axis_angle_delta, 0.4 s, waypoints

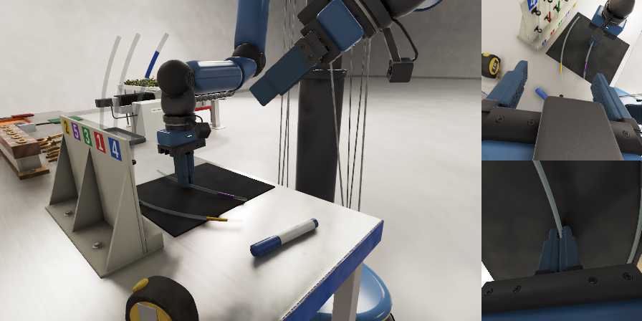R 451 -361 873, 0 0 -100, 85 -52 0, 5. L 628 -159 1093, -16 -75 -64, -98 21 0, 94. Base. Camera 1044 -149 1133, -93 -13 -33, -13 99 -3

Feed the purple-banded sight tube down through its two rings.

right position: 0.2 -0.9 7.8; rotation: 0.38 -0.87 -0.31 16.6; gripper: 0.0
left position: 0.0 0.0 0.0
base: 0.0 0.0 0.0
